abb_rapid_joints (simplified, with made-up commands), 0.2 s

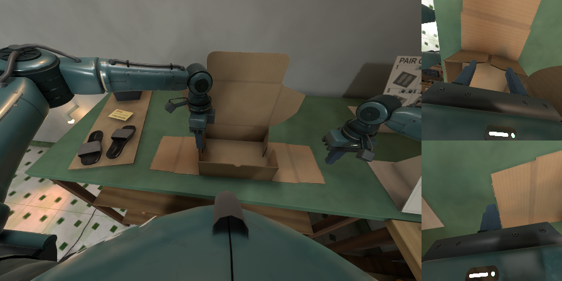R joints 75 68 -85 100 82 -83 33, 443 -371 54, 0 -2 -100, 1 100 -2, 0. L joints 95 23 -103 91 95 -79 -25, 471 72 96, -2 0 -100, 100 -3 -2, 65. Torso joints 413. Base. Head 5 48. Camera 106 7 489, 67 6 -74, 9 -100 0
T_ROB_R: MoveAbsJ [75.4,67.6,-85.4,99.7,81.9,-83.1,33.2], v10, fine, tool0;
T_ROB_R: g_MoveTo 0.0;
T_ROB_L: MoveAbsJ [95.0,23.5,-103.0,91.3,95.5,-79.5,-24.8], v10, fine, tool0;
T_ROB_L: g_MoveTo 65.0;
Set_torso [412.7];
Set_base [0.0,0.0,0.0];
Set_head [5.1,48.1];

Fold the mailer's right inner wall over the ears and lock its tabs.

T_ROB_R: MoveAbsJ [72.0,65.9,-86.4,94.6,80.1,-79.1,31.6], v200, fine, tool0;
T_ROB_L: MoveAbsJ [94.1,23.2,-103.5,90.7,95.3,-79.0,-25.1], v30, fine, tool0;
T_ROB_L: g_MoveTo 65.3;
Set_base [-0.1,0.1,0.0];
